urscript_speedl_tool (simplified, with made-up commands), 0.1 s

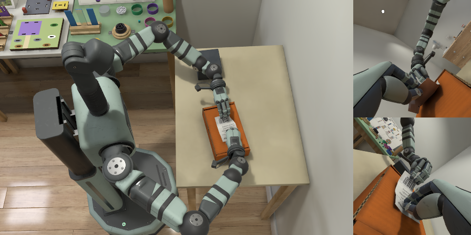R 143 1276 583, 1 88 47, -1 -47 88, 0, tips 14 38 102, 18 47 106, 3 47 105, -11 47 102. L 120 1244 661, 19 63 -75, -6 77 63, 0, tips 13 -30 104, 18 -39 105, 3 -40 105, -10 -37 101. Base. Camera 2155, -5 88 47, 100 5 0

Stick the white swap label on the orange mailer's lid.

right: speedl(in_tool([0.000, 0.000, 0.000, 0.00, 0.00, 0.00]), a=5)
right: rq_move(226)
right: set_thumb([-0.005, -0.012, 0.005])
right: set_index([0.000, 0.000, 0.000])
right: set_middle([0.000, 0.000, 0.000])
right: set_ring([0.000, 0.000, 0.000])
left: speedl(in_tool([0.000, -0.010, 0.004, -0.17, 0.02, -0.01]), a=5)
left: rq_move(255)
left: set_thumb([0.000, 0.017, 0.007])
left: set_index([0.002, -0.014, 0.008])
left: set_middle([0.000, 0.000, 0.000])
left: set_ring([0.000, 0.000, 0.000])
set_base([0.000, 0.000, 0.00])
